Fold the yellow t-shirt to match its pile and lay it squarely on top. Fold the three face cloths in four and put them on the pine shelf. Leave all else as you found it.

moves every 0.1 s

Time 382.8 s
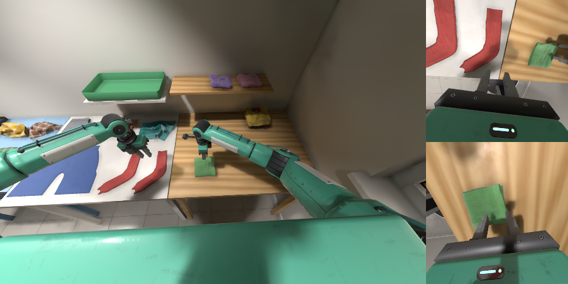C553 R486676360500600500495500600038e564617314 L417647342517598501598483505030e348579271 E497552

R501497467516500501500
R501500470515500501505
R502505471515500501500
R502510471516500501500
R502514472515500501500
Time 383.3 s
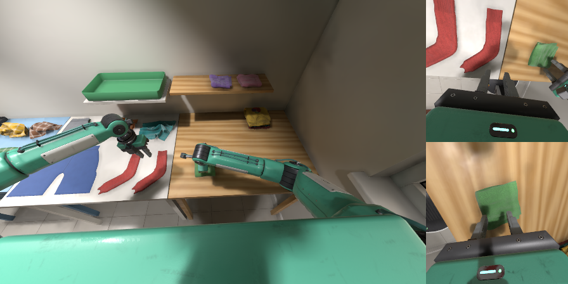C553 R486679345499596530496470595043e576625305 L417647342517598501598483505030e348579271 E497552

R502515475513500501500
R501513480510499501500
R501509486507499500503
R502505493504500500500
R501502497
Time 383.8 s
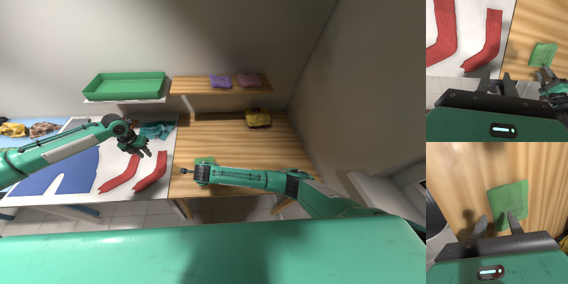C552 R487684337498590543496457590046e579630299 L417647342517598501598483505030e348579271 E497552

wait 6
R501499500
hold
R501499500
hold
hold
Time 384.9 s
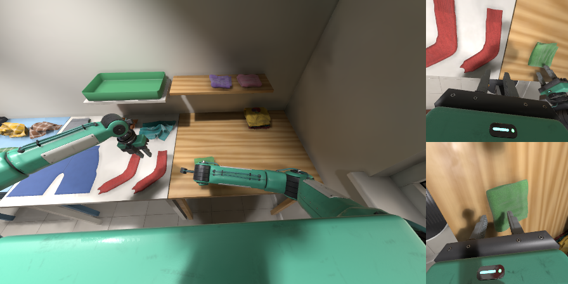C552 R486684338498590543495457590046e579630299 L417647342517598501598483505030e348579271 E497552

R501504503502500500503
R501508506504500500505
R500510507505500500500
R500509506506500501500
R500510506506500501500
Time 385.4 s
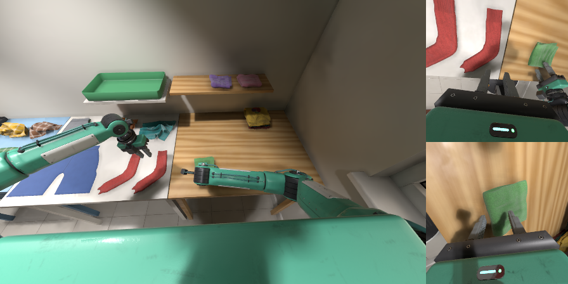C553 R486688341498587549496451587051e578631298 L417647342517598501598483505030e348579271 E497552

R501509506505500500500
R500506505
R500503504501500500491
R500502502
R501502500500500501491
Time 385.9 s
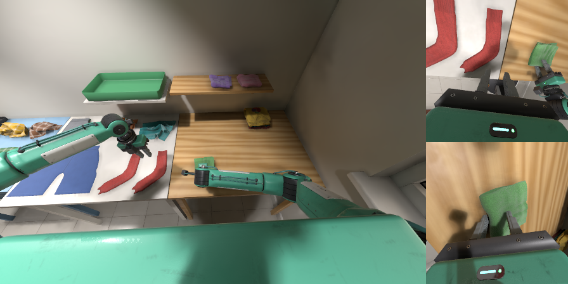C552 R486692344498585553496447585042e577632297 L417647342517598501598483505030e348579271 E497552

R501502498
R501502498500500500491
R501502499
R501502500500500500491
R501501500
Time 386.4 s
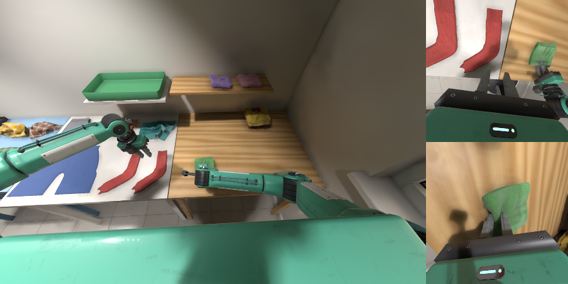C552 R486693344498585553496447585017e577632297 L417647342517598501598483505030e348579271 E497552

R501501500500500500492
R501502501
R501502501500500500495
R501502500
hold
hold
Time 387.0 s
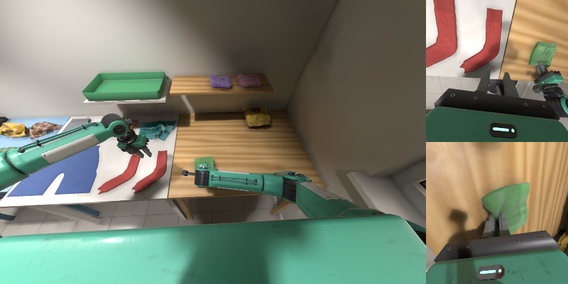C552 R486693344498585553496447585009e577632297 L417647342517598501598483505030e348579272 E497552

R501502500500500500496
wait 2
R501494502499500500500
R501484506498500500500
R501472511498500500500e501488515
R500462514498500500500
